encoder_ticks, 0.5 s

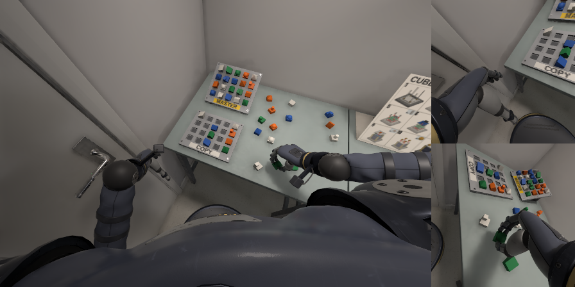R joints 28 92 -85 139 -3 -35 77, 293 -295 70, 0 0 -100, 94 33 0, 23, tips 15 27 124, 24 66 125, 6 65 125, -10 40 60, -21 40 55. L joints -14 13 -14 140 1 -93 49, 355 154 93, -5 -32 -94, -91 -37 17, 96, tips 15 12 123, 21 -106 124, 4 -106 125, -13 -107 122, -28 -104 102. Torso joints 739. Base. Camera 113 -11 652, 47 -8 -88, -17 -99 0
2372,3098,1082,3629,2015,1648,2921,23,15,27,124,24,66,125,6,65,125,-10,40,60,-21,40,55,1887,2197,1883,3638,2058,995,2602,96,15,12,123,21,-106,124,4,-106,125,-13,-107,122,-28,-104,102,739,0,0,2048

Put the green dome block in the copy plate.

2597,2874,1107,3494,2470,1599,2467,8,17,44,120,23,57,123,6,58,123,-10,42,56,-21,41,52,1886,2198,1884,3638,2058,997,2602,96,15,12,123,21,-106,124,4,-106,125,-13,-107,122,-28,-104,102,740,0,0,2048
